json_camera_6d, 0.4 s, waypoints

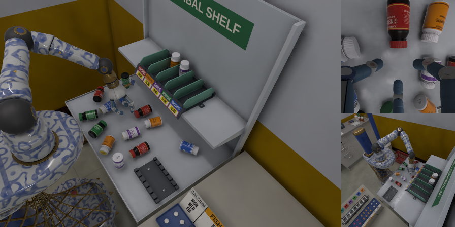R -227 -20 1211, 25 75 61, 6 62 -78, 50, tips 0 -37 146, 32 19 146, -21 12 147. Base. Camera 1728, 5 -65 -76
{"arm": {"position": [-0.227, -0.020, 1.211], "rotation": [0.965, -0.237, -0.111, 0.062, 0.621, -0.781], "gripper": 0.050, "thumb": [0.000, -0.037, 0.146], "index": [0.032, 0.019, 0.146], "middle": [-0.021, 0.012, 0.147]}, "base": [0.000, 0.000, 0.000]}

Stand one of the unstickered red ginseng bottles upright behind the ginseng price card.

{"arm": {"position": [-0.193, -0.006, 1.242], "rotation": [0.991, -0.128, -0.028, 0.048, 0.555, -0.830], "gripper": 0.048, "thumb": [0.000, -0.038, 0.146], "index": [0.032, 0.019, 0.146], "middle": [-0.019, 0.011, 0.147]}, "base": [0.000, 0.000, 0.000]}
